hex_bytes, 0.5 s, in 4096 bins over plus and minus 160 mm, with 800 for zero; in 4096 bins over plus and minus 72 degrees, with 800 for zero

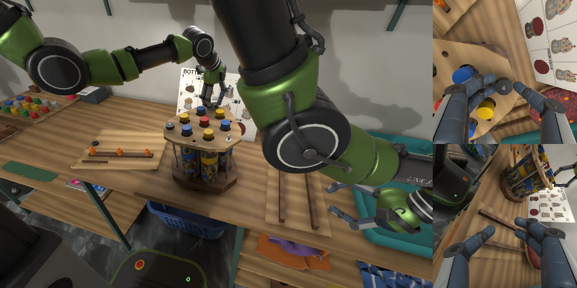R 302 426 291, -62 54 58, -3 -75 66, 32, tips 0 -25 145, 12 24 147, -12 24 147. L -4 365 677, 0 100 -1, 69 0 72, 29, tips 0 23 145, 12 -23 146, -12 -22 146. Base. Camera 604, 0 64 77, 100 0 0

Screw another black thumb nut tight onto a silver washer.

800800800800800800C0380080080080080080080080080080F7F980480B80517EBEE8008188008008008008007E6801800800800
